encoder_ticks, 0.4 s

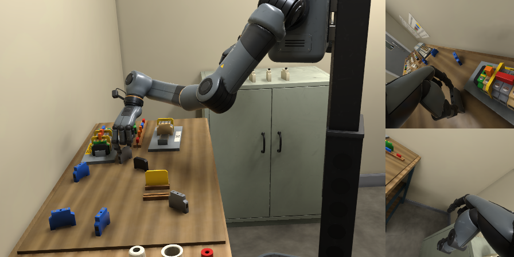R joints -28 48 21 124 51 -63 5, 418 -481 172, 0 -1 -100, 100 0 0, 47, tips 16 3 123, 27 89 125, 6 44 75, -13 40 67. L joints 28 26 -37 79 7 -109 124, 569 297 62, 1 1 -100, 7 -100 -1, 23, tips 15 -18 123, 26 -71 125, 6 -44 70, -13 -40 62. Torso joints 805. Base. Camera -106 1371 546, 35 -88 -33, -93 -35 -5
1725,2593,2289,3460,2625,1332,2105,47,16,3,123,27,89,125,6,44,75,-13,40,67,2363,2347,1632,2945,2123,810,3454,23,15,-18,123,26,-71,125,6,-44,70,-13,-40,62,805,0,0,2048

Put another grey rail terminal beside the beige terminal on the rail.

1724,2593,2289,3460,2625,1332,2104,47,16,3,123,27,89,125,6,44,75,-13,40,67,2364,2359,1646,3018,2118,755,3420,8,20,-38,119,24,-52,120,6,-44,66,-13,-41,58,805,0,0,2048
